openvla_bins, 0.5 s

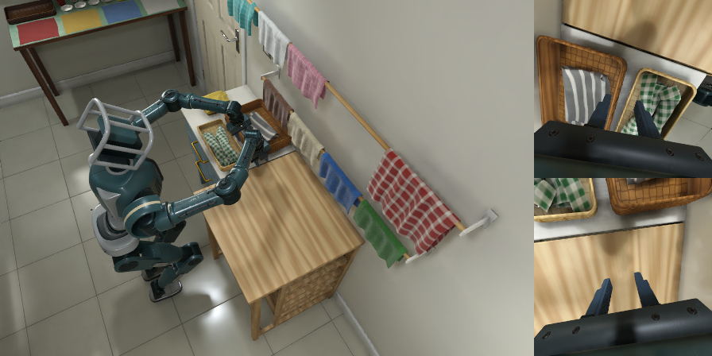R -25 -78 1739, 17 47 87, 81 -56 15, 40. L -120 -209 1825, 15 48 87, -82 55 -16, 41. Base. Camera 1510, 3 -59 -81

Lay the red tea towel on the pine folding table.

128 128 128 128 128 128 92 128 128 128 128 128 128 94 128 65 128
